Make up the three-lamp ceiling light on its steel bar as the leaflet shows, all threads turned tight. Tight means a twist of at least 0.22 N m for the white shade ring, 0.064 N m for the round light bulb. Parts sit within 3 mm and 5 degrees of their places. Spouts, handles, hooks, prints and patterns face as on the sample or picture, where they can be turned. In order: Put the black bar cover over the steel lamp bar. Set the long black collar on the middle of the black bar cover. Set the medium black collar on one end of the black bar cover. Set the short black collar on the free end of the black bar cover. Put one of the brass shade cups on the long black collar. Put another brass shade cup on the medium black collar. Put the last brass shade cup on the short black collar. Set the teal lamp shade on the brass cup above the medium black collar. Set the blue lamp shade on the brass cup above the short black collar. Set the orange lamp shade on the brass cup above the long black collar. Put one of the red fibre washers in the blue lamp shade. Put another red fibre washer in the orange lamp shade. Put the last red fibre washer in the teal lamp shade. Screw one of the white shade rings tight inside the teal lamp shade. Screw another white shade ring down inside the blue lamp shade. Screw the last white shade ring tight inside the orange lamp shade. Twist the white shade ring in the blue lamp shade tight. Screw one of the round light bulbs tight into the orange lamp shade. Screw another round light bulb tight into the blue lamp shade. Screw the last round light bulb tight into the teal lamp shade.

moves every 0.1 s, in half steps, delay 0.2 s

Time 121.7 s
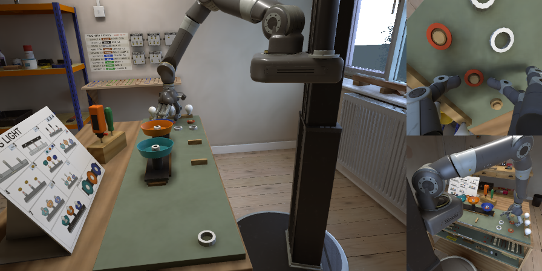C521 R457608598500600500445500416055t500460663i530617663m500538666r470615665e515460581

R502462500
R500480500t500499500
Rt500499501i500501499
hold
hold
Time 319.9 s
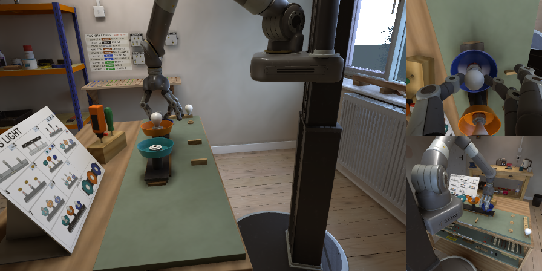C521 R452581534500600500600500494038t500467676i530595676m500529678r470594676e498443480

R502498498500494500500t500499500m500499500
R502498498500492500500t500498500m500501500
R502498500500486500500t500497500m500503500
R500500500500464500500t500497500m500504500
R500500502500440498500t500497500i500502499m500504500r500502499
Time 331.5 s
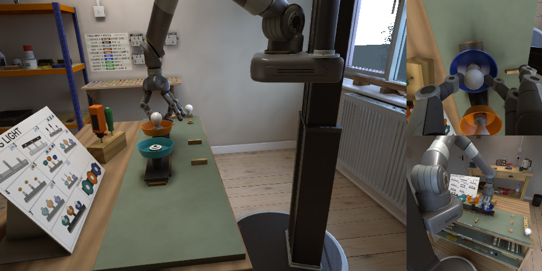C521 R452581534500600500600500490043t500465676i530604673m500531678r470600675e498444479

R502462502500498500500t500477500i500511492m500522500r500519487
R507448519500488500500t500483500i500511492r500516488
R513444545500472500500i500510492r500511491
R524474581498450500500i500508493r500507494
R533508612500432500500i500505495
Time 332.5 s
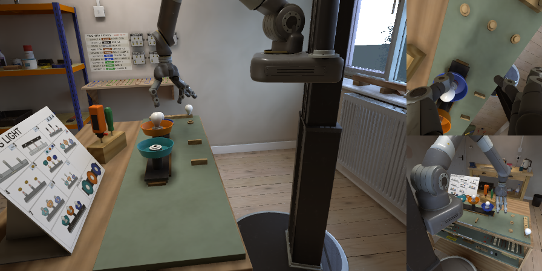C521 R462573568500600500580500560090t500442676i530623659m500556678r470624657e499433514

R537520624500424500500
R537520624500424500500
R539520624500424502500
R538520622500426502500
R536520618502428502500
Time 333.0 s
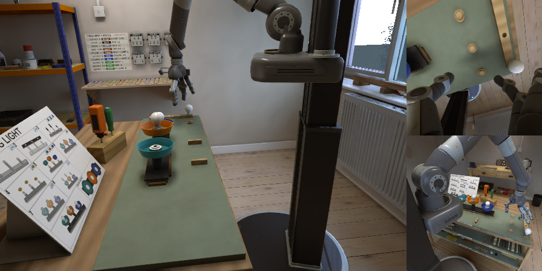C521 R471578599501600499525500597090t500442676i530625657m500556678r470624657e502436541

R529516597502440502500
R521510570502458500500
R512504537502478500500
hold
hold
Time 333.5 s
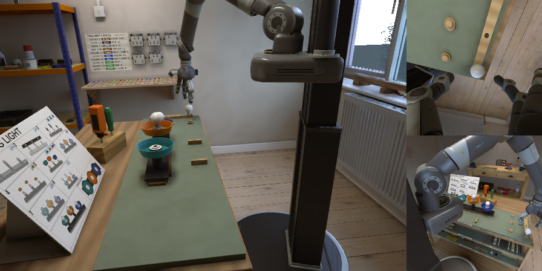C521 R480583628500600500465500594090t500442676i530625657m500556678r470624657e510444565

R500500498
R500504500500500500500t500504500m500496500
R498518500t500511500m500488500
R498534500t500511500m500488500
R498550500t500511500m500488500
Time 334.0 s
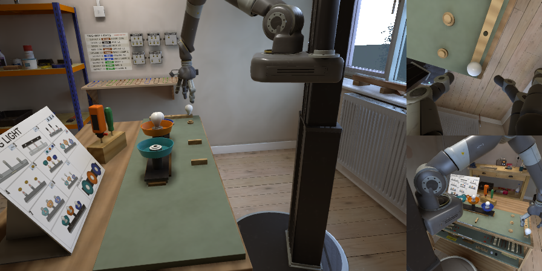C521 R480584629500600500463500593089t500443676i530625657m500555678r470624657e511445566

R498554502t500511500m500488500
R500542500t500512500m500488500
R500526500t500512500m500488500
R500512498t500513500m500489500
R500504500t500506500m500494500
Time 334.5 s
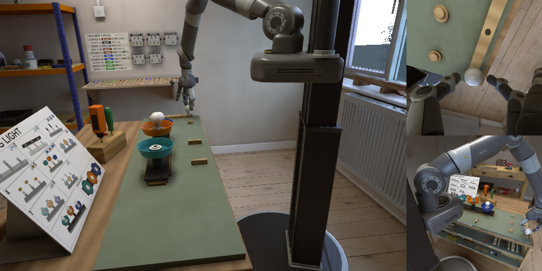C521 R480596630500600500463500593055t500459676i530625657m500537678r470624657e508453570

Rt500501499m500498499
Rt500505498i500497502m500490497r500497503
Rt500510497i500493506m500483495r500494505
Rt500513496i500493506m500480493r500493506
Ri500492506r500492506
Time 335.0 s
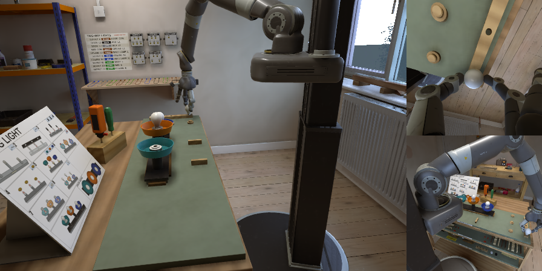C521 R480597630500600500463500593041t500466676i530624658m500530678r470624657e508454570

Rt500514496i500492506m500481494r500492506
Ri500492506r500492506
Ri500492505r500492505
R500496500i500492505r500492505
R500480500i500492505r500492505
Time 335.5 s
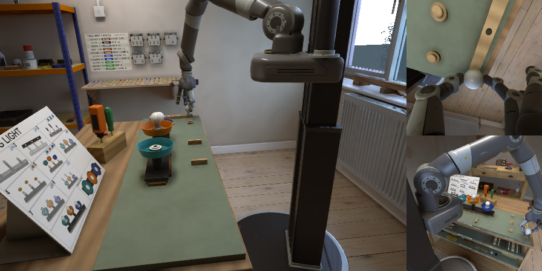C521 R480597630500600500463500593039t500466676i530611668m500528678r470611667e508454570

R499460496500498500500i500492505r500492505
R499444478500484500500r500492504
R495438452500464500500
R490446417500438500500e514432456
R485458389500416498500r500497501
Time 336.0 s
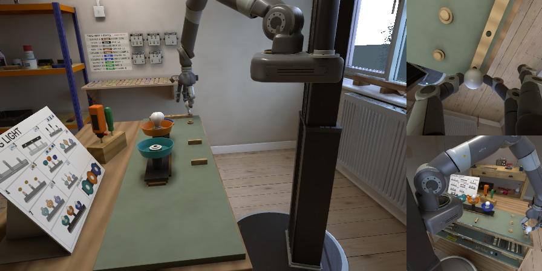C521 R479588626500600500454500589039t500467676i530600675m500528678r470599675e511444566

R483464375500404498500
R483466375498402498500
R486466377498404498500
R485466375500404498500
R483464375500406498500
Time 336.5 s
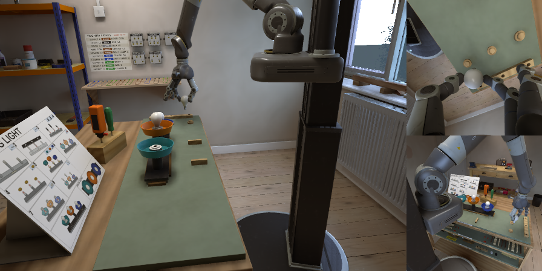C521 R476577599500600501406499534039t500467676i530599675m500528678r470595676e516429555

R483464375498406498500
R486466377498406498500
R484466377498406500500
R484466377498406500500
R484466377500404498500
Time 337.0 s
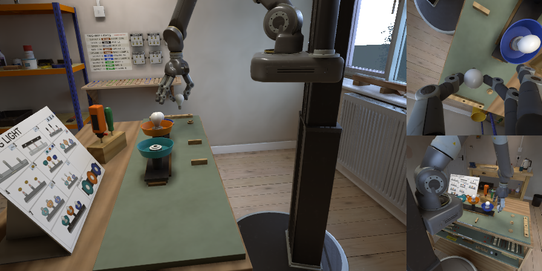C521 R471567560500600501422500438039t500467676i530599675m500528678r470595676e524415539

R484464377500406498500
R485464375498406498500
R486466377498406500500
R484466377498406500500
R484466377498406498500
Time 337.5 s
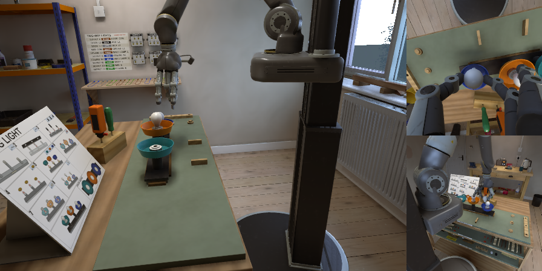C521 R468558529500600501494501400039t500467676i530599675m500528678r470595676e528410531

R484464377500404500500
R484466377500404500500
R483466375498406500500
R485466375498406498500
R486472379498406498500
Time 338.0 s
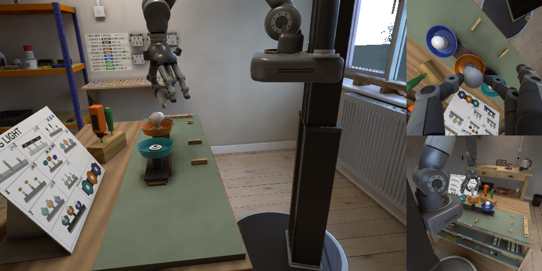C521 R463548495500600501577501436039t500467676i530599675m500528678r470595676e527409524

R485506387498412500500e449532471
R487544401498424500500e434546465
R491584439500452500500e429556472
R497608478500482502500
R500596498
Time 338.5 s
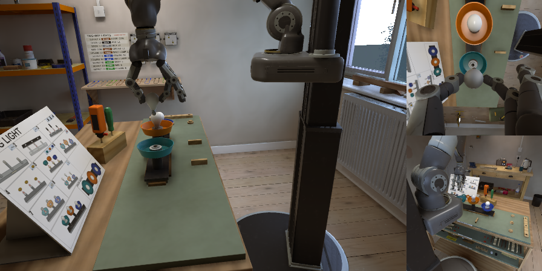C521 R460547463501600500599499516039t500467676i530599675m500528678r470595676e514417517

R502566502
R501534504
R501510504498500500500
hold
hold
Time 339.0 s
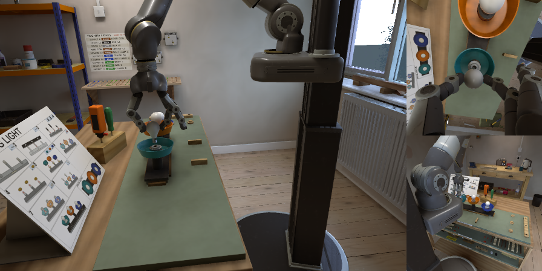C521 R459568459500600501597500524039t500467676i530599675m500528678r470595676e503428513

R502500500
R502504498
R502506498
R500508500
R500508500
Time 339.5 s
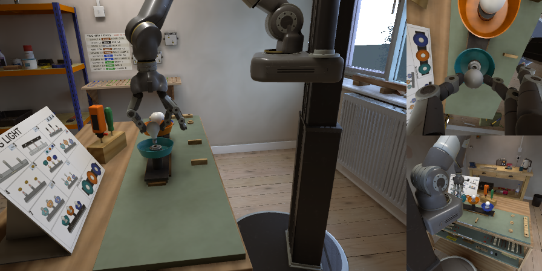C521 R459568459500600500597500524039t500467676i530599675m500528678r470595676e502428513

R500506500
R500506500
R500506500
R500506500
R500506500
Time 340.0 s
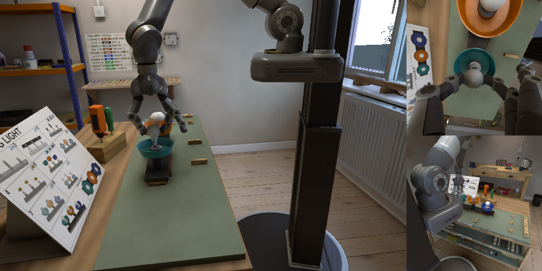C521 R459570459500600500597500524039t500467676i530599675m500528678r470595676e501430513

R500506502
hold
hold
hold
R502508500
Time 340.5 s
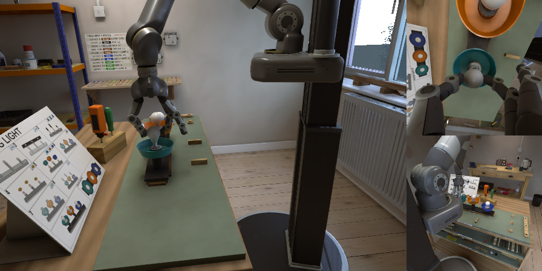C521 R459572459500600500597500524039t500467676i530599675m500528678r470595676e501430512

R502516500
R502512500
hold
R502504498500500500500
hold
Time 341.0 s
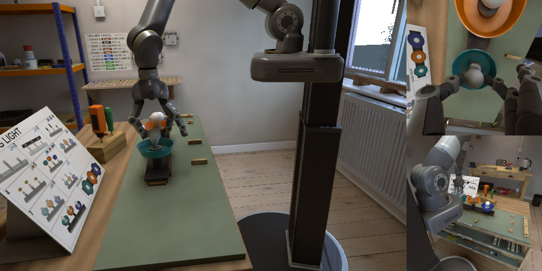C521 R460574460500600500597500524038t500467675i530599675m500529678r470595676e500431512

R500500500
hold
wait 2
R500502498500522500500
R502504498500548500500t500511497m500481494
R500504498500576500500m500482495
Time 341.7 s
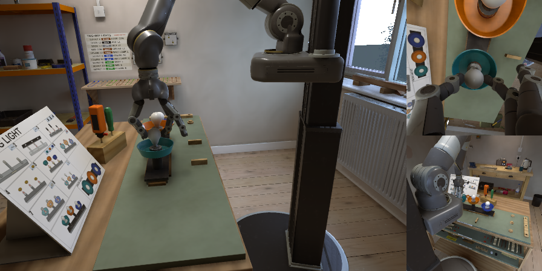C521 R459574460500600500598500522038t500467675i530599675m500529678r470595676e500431512

R500504498500600498500t500510498m500483495
R498502498500610498500
R498502498500610500500m500484495
R498502500500614500500
R498502500500616500500
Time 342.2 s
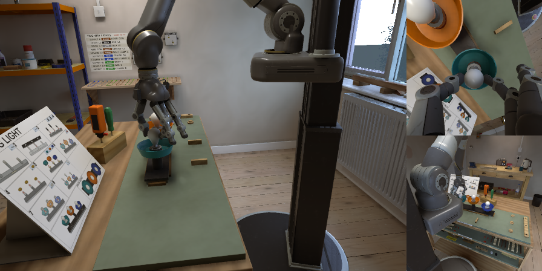C521 R459574459500600500581500441039t500467675i530599675m500529678r470595676e503429505

R498502500500616500500t500510498
R498502502500616500500
R498502502500616500500
R499502504498616500500
R499502504498616500500
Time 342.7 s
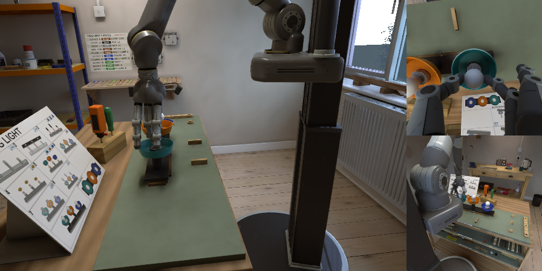C521 R459574459500600500484500401039t500467675i530599675m500529678r470595676e507426495

R499500504500614500500
R501500504500616500500
R501502504500616500500e520500455
R501502504500614500500
R503500504500614500500
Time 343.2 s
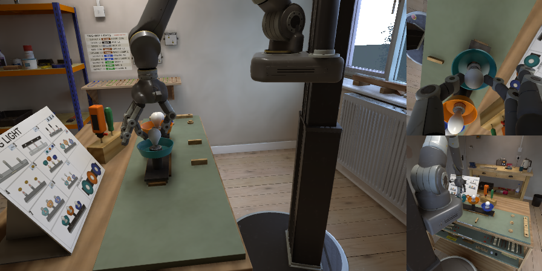C521 R459574460500600500404500471039t500468676i530599675m500530678r470595676e512425484

R503500504500604500500
R503502504500586502500
R503500504500552502500
R503500504
hold
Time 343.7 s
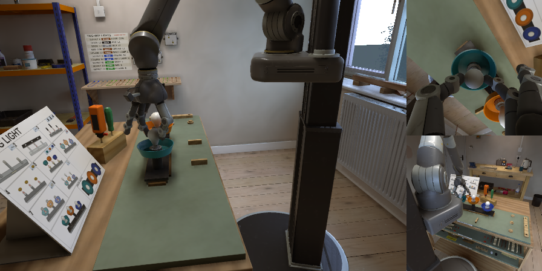C521 R459574460500600500420500560039t500467676i530599675m500529678r470595676e517425474

hold
R500500500500500500500
hold
hold
hold
R502500502502498500500t500507499m500488497
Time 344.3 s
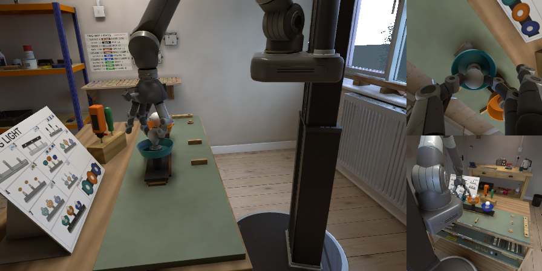C521 R459574460500600499423501564039t500467676i530599675m500529678r470595676e517426473

R503502504502494500500t500502499m500496499
R500504502500492500500t500499500m500501500
R500504500500486500500t500498500m500502500
R500504500500464500500t500497500m500503500
R498502500500440500500t500497500m500503500
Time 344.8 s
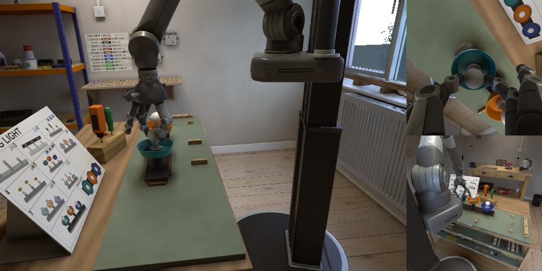C521 R459574460500600500420500560042t500466676i530599675m500531678r470595676e517426473

R498500500500416500500t500497500
R500500500500398500500t500499500i500508495m500502500r500510495
R500500500500392500500t500499500i500514491m500502500r500517491
R500498500500392500500i500519487r500517490
R502498498500392500500i500515489r500516489
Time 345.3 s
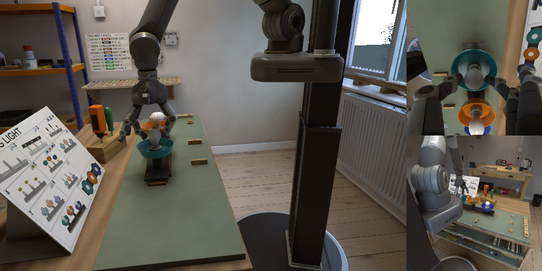C521 R459575460500600500401500489048t500463676i530603673m500534678r470600674e513425480

R502500500500390500500i500512491r500513490
R500502500500390500500i500507494r500510493
R500500500500392500500r500506495
R500500500500392498500i500501499
R502500502500390498500i500505496
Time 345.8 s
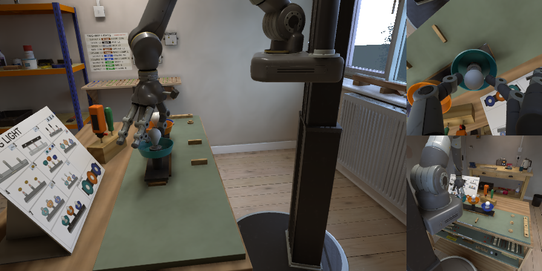C521 R459575459500600500461500408050t500462676i530623659m500535678r470623659e508426490

R500500502500392500500i500505496r500501499
R502500500500392500500
R502500500500390500500
R500500502500390500500
R500500502500392500500
